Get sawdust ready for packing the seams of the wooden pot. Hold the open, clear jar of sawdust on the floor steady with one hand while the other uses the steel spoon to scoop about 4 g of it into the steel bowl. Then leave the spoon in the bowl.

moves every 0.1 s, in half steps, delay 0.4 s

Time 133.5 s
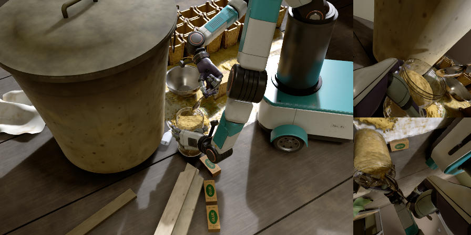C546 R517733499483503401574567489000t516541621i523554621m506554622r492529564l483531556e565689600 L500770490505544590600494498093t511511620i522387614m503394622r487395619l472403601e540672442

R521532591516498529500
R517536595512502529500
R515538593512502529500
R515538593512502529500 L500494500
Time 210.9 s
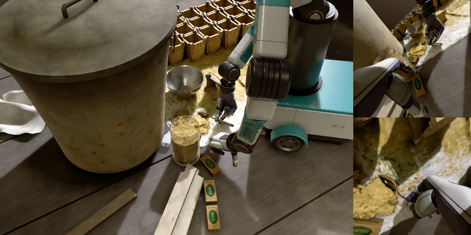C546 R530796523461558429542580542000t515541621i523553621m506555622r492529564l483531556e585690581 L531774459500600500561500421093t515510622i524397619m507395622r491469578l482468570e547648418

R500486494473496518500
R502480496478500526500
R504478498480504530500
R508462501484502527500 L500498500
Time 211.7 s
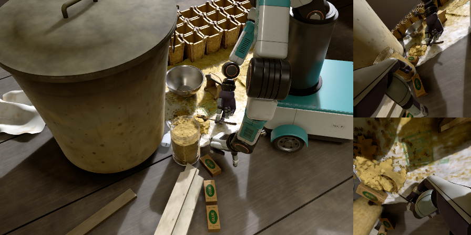C546 R530790517468525409514597522000t515541621i524553621m506555622r492529564l483531556e580691591 L531774459500600500561500421093t515510622i524397619m507395622r491469578l482468570e548648418

R511456507497496508500
R506474504498498504500
R504490500498498502500
R500498500
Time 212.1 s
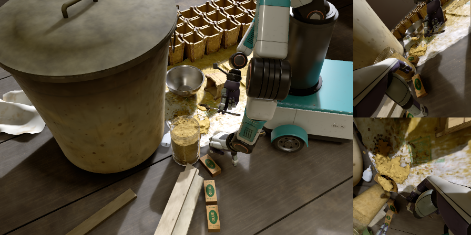C546 R534776520468515406499599516000t515541621i524553621m506555622r492529564l483531556e592689603 L531774460500600500561500421093t515510622i524397619m507395622r491469578l482468570e547648418

hold
hold
hold
hold
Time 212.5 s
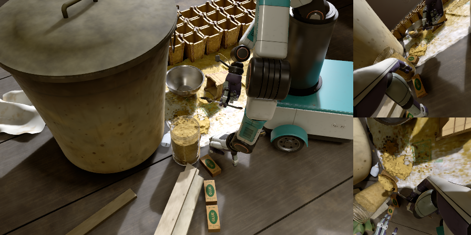C546 R535769521470512405495599514000t515541621i524553621m506555622r492529564l483531556e596687607 L531774460500600500561500421093t515510622i524397619m507395622r491469578l482468570e547648418

hold
hold
hold
hold
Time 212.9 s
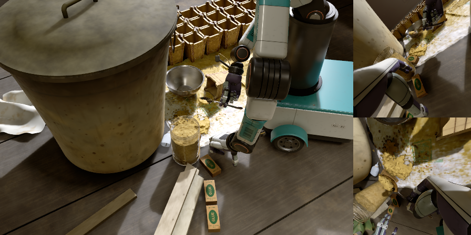C546 R535769521470512405495599514000t515541621i524553621m506555622r492529564l483531556e596687607 L531774460500600500561500421093t515510622i524397619m507395622r491469578l482468570e547648418

Rt502510496i498495498
hold
hold
hold
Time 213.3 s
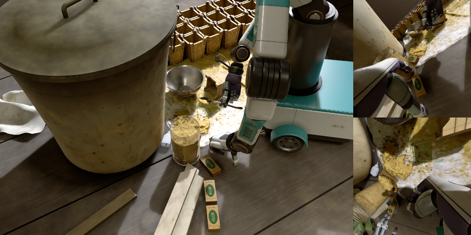C546 R535769521470512405495599514000t515541621i524553621m506555622r492529564l483531556e596687607 L531774460500600500561500421093t515510622i524397619m507395622r491469578l482468570e547648418

hold
hold
hold
hold
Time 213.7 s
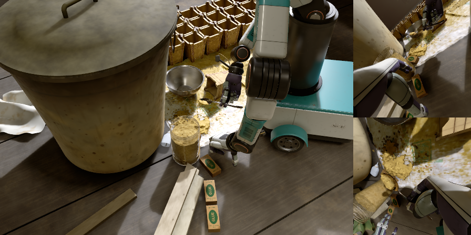C546 R535769521470512405495599514000t516541621i524554621m506555622r492529564l483531556e596687607 L531774460500600500561500421093t515510622i524397619m507395622r491469578l482468570e547648418

hold
hold
R493486484t500509497i499493498
R481474465500498500500
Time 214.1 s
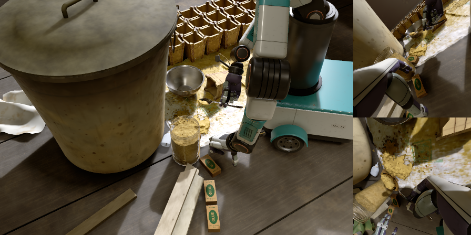C546 R535769521470512405495599514000t516541621i524555621m506555622r492529564l483531556e596687607 L531774460500600500561500421093t515510622i524397619m507395622r491469578l482468570e547648418

R472462450502494498500
R464452438502492498500
R461448433500494496500
R461450431500494496500e476508452
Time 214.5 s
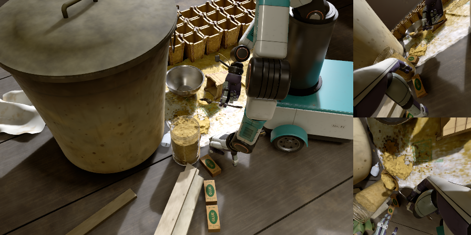C546 R534768520470512405495599514000t516541621i524555621m506555622r492529564l483531556e597687606 L531774460500600500561500421093t515510622i524397619m507395622r491469578l482468570e547648418

R465452430499494492500e468508452
R467456430497496486500
R473464430492498476500
R477470431490500471500e450502449
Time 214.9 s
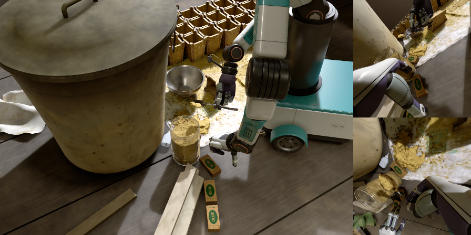C546 R527759507475513404496599514000t515541621i524553621m506555622r492529564l483531556e596689595 L531774459500600500561500421093t515510622i524397619m507395622r491469578l482468570e547648418

R481472431490500467500e437502462
R483476435490500467500e426500473
R485482451488502467500e427498487
R484486469486506467500e434496501
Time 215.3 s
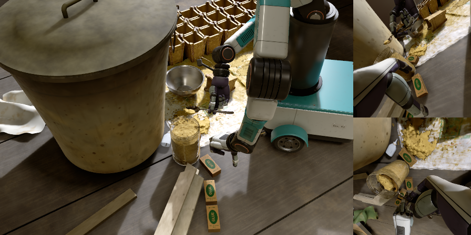C546 R521750491480513403507599511000t515541621i524553621m506555622r492529564l483531556e589690584 L531774459500600500561500421093t515510622i524397619m507395622r491469578l482468570e548648418

R485492487486508467500t501510495i498495498e443496510
R484494499486508467500e451494516
R484496505486508467500e455494517
R482496505486510467500e457494515
